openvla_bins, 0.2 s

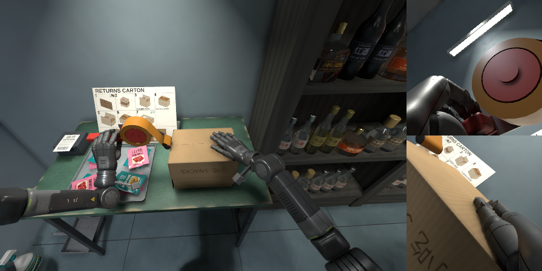R 87 92 733, -26 39 88, -51 -83 21, 29, tips 56 104 74, 27 143 97, 4 154 102, -17 145 98, -40 123 85. L -322 1 666, -4 -65 76, 2 75 66, 16, tips 16 -28 124, 22 -59 125, 4 -60 125, -12 -60 121, -27 -59 109. Base. Head 2 43. Camera 1467, 0 -72 -69

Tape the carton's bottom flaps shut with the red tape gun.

128 128 128 128 128 128 71 127 128 128 128 128 128 128 128 128 128 129 127 128 128 128 123 130 129 130 127 129 2 128 128 128 128 128 128 128 128 128 128 128 128 128 128 128 128 128 128 128 128
